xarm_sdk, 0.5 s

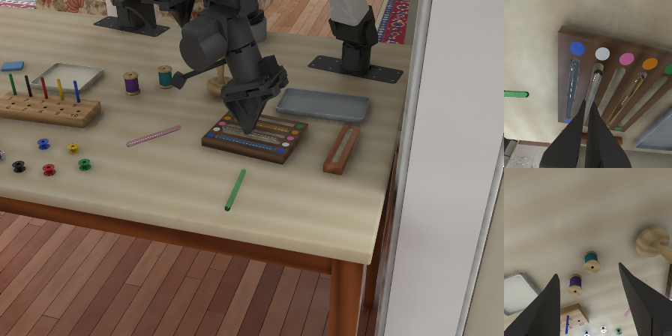R 261 -34 897, 8 5 -100, -4 100 5, 75. L 433 234 815, -2 36 -93, -100 -5 0, 8. Camera 1263 689 1366, -73 -39 -56, -46 89 -2
right.set_servo_cartesian([261.4, -34.0, 896.5, 177.1, 4.8, -178.2])
right.set_gripper_position(850)
left.set_servo_cartesian([433.4, 234.1, 814.7, 179.7, 21.2, -87.4])
left.set_gripper_position(89)

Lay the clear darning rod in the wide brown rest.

right.set_servo_cartesian([261.2, -33.9, 896.4, 177.1, 4.8, -178.1])
left.set_servo_cartesian([433.2, 234.2, 809.9, 179.7, 21.2, -87.4])
left.set_gripper_position(58)
